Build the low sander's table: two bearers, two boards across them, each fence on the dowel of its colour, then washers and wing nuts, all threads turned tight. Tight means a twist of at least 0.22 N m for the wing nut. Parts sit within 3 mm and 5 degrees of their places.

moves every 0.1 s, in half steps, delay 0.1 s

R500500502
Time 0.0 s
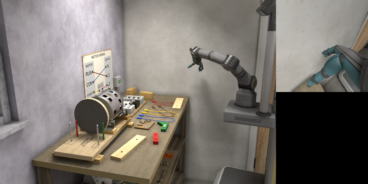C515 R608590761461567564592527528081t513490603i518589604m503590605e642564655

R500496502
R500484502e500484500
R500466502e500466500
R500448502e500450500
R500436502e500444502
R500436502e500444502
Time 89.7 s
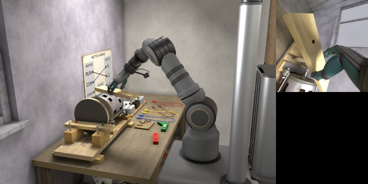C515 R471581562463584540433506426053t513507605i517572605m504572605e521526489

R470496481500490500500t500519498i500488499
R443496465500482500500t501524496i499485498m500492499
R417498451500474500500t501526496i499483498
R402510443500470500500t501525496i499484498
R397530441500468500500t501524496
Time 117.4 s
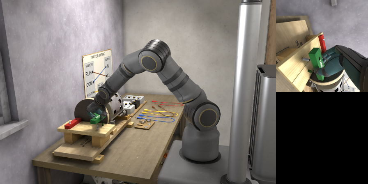C515 R449609544517584552405500530023t513521604i518557606m504558606e514527467

R503500503t501511497
Ri500493498
hold
Rt501512497i500492498
R498498501t501513497
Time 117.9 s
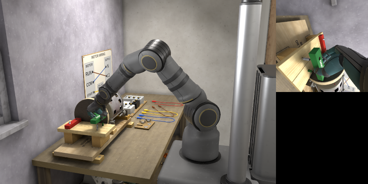C515 R450609545516584552405500530024t513521604i517557605m504557606e514527467

Rt501514497i500491498
R503504503503500500500
R508510503506498500500
R511514504508498501500
R508512503t501512497i500492498
R504512502t501511497
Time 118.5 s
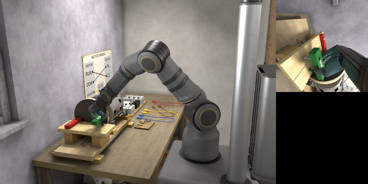C515 R451611545516582555404499529023t513521605i518557606m504558606e513528465

R501512502t501510497i499493498
R500516500m500497498
R501518502
R501520502t501513497i500492498m500496499
R501522502t501517496i500489497m500495499
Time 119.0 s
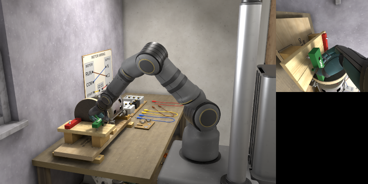C515 R451614545516582555404499529024t513521604i517557605m504557605e511530466

R500522500t502518495i500488496m500494498
R500518500i500488497
R498514501t501516496i500489497
R501512502i500490497m500495498
Rt501515496
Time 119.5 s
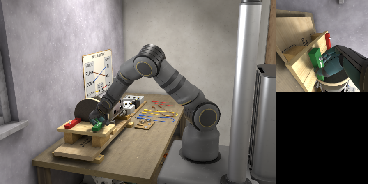C515 R451618545516582555404499529023t513521604i518557605m504557605e510531466

R500504500t501514496
Ri499491498m500496499
hold
hold
R501500502t501510498i500493498m500496499
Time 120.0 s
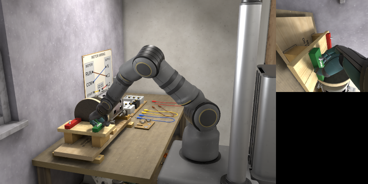C515 R451619545516582555404499529023t513521604i517557606m503558605e509532466

Rt500503499i500497499m500499499
Rt500499500i500501500m500501500
Rt500499500
Rt500499500i500502500m500502500
Rt500498500i500502500m500503500
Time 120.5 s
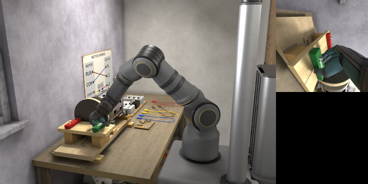C515 R451619545516582555404499529027t512519604i517558606m503559605e509532466

Rt500494500i500506500m500506500
Rt500494500i500507500m500506500
Ri500505500m500504500
hold
hold
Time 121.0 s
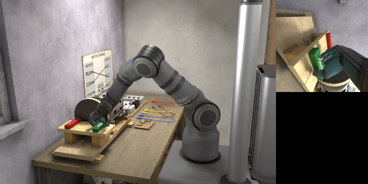C515 R451619545516582555404499529040t512513604i517566606m503566605e509532466

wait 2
R499480496
R497460487
R497442473
R502438463t500503500i501497500m500497500
R528454478497506503500t501507499i500495499m500498499
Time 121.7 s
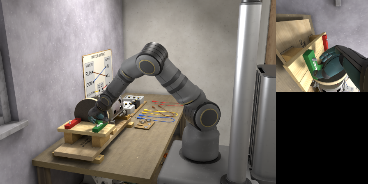C515 R451612542516582555404499529040t512513604i517566606m503566605e512530463

R558474502492514507500t500502500i500497500m500498500
R584494535489522509500t501506499i500495499m500497499
R596504557488526511500t500499500i500501500m500499500
R602510570486526512500
R603512572486526512500
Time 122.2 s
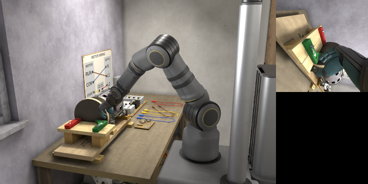C515 R467609547517587547410495543032t513518604i518562605m503562605e522522466

R603512572486526512500
R599512567488524511500
R581508556489520509500
R560506543492516507500
R532502525
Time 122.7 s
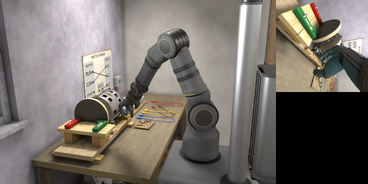C515 R487611560517592536419492558033t513517604i518563605m503562605e532518479

R515502511
R503500503
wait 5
R500502500
hold
hold
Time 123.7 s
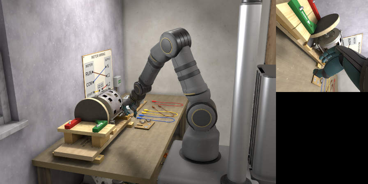C515 R489612561517592535420492559033t513517604i518563605m503562605e532518480

R498500501
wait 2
B500496500
B500485500
B500469500
B500455500
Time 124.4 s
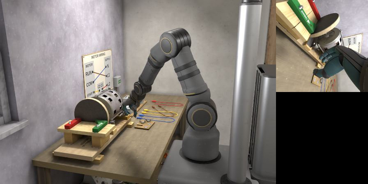C515 R490612564518592536420492559033t513517604i518563605m503562605e534518486

B500446501
B500444501
B500448501
B499458500
B499473500
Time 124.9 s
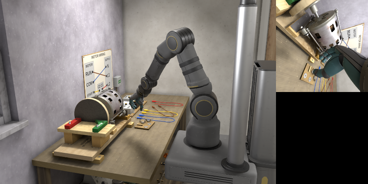C515 R498612591517592535420492559033t513517604i518563605m503562605e542518511

B500489500
hold
hold
hold
hold
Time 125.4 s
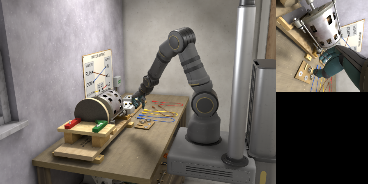C515 R500612595517592536420492559033t513517604i518563605m503562605e543518514

hold
hold
hold
Rt500496501i500504501m500496498
Rt500488502i498513502m501483488
Rt500480500i497518500m501478474
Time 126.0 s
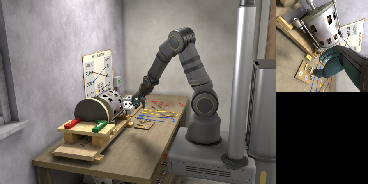C515 R500612595517592535420492559038t513512605i517568607m504556601e543518514

Rt500479499i496519498m501481464
Rt500484498i497514497m501490474
Rm501497485
Rm501500494
hold
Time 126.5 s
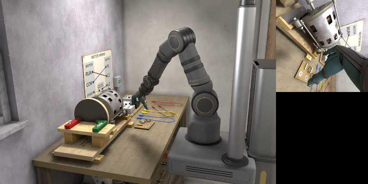C515 R500612595517592535420492559060t513490603i513589604m505537564e543518514

R500504503498502501500t500507501i500497501
R505518512494510505500t500510498i499492500
R510534523489520509500t500513493i500489496
R515550535486528512500t500512488i500488490
R517558541483534514500t500510488i500489487
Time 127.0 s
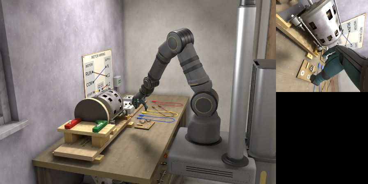C515 R501617598516594529426492567039t513505598i513575600m506537563e541520518

R518562542483536517500t500511493i500490491
R520562541482538519500t500504498i500498499
R520564541483536517500t500505498i500496499m500499498
R520564541482536516500t500502499i500498499m500500499
R518564542482536516500t500503499i500499498
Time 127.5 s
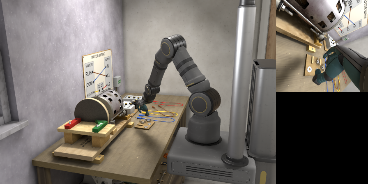C515 R505631607510599513448494585024t513515590i513566592m506537562e536527531

R520562541483536517500i500497499
R519556537485532516500t500504499i501492498m500500499
R515546529488528513500t500499500i500497500m500500501
R509528519491518508500t501502500i501496499m500499500
Rt501499501i500502501m500500501
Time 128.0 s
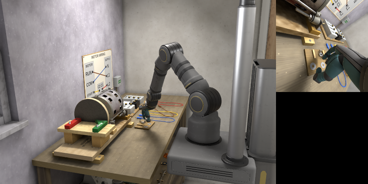C515 R509642613501600500470500595019t513517590i514561591m506537562e536535542

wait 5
R499498498
hold
hold
hold
R500516500
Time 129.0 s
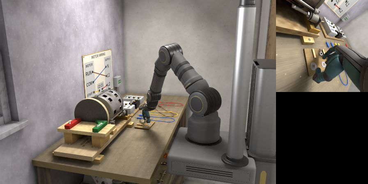C515 R509642614500600500471500596021t514516591i514562592m506537563e536535542

R500532500
R498542501
R498540501
R498534501
R500526500
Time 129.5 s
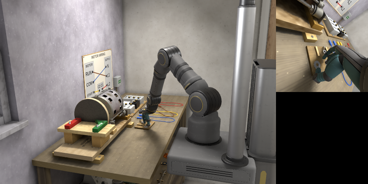C515 R509649614500600500471500596021t514516591i514562592m506537563e534540546

R500516500
R500508500
hold
Rt500503500i500498501
Rt500505500i500496501
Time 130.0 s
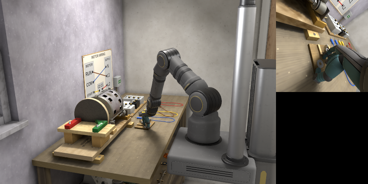C515 R509651614500600500471500596020t514516591i514562591m506537563e534541546

hold
Ri500495501
Rt500502500i500495501
hold
Rt501502500i501495501
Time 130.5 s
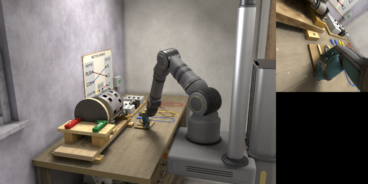C515 R509651614500600500471500596012t514522591i514555591m506537563e534541546

Rt501503500i501495501
hold
Rt500500499i500499499m500500499
Rt500503498i500497498m500500497
hold
Ri500496499m500500497
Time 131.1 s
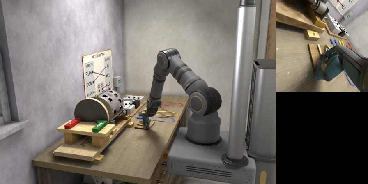C515 R509651614500600500471500596010t514522590i515554591m506537561e534541546

Rt500503499m500500497
hold
Ri501495499m500500497
hold
hold
R500494497m500500498
